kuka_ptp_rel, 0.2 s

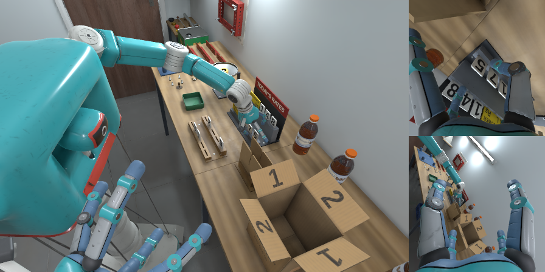R joints 21 46 30 130 -66 72 -106, 349 -259 521, 37 93 -7, 93 -37 2, 126, tips 0 -73 123, 72 0 123, 0 72 123, -72 0 123. L joints 54 45 -60 74 -129 65 -114, 608 310 102, 41 7 -91, -83 -38 -40, 65, tips 0 39 123, 99 0 106, 0 -39 123, -99 0 106. Torso joints 592. Base. Camera 425 -378 779, -3 69 -73, 100 3 -1

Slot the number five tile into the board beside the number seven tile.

R: PTP_REL {A1 0.02, A2 -0.01, A3 -0.03, A4 -0.10, A5 0.01, A6 0.03, A7 -0.07}
L: PTP_REL {A1 -0.01, A2 5.23, A3 0.98, A4 11.01, A5 0.81, A6 5.15, A7 4.57}
L: GRIP(65.3)
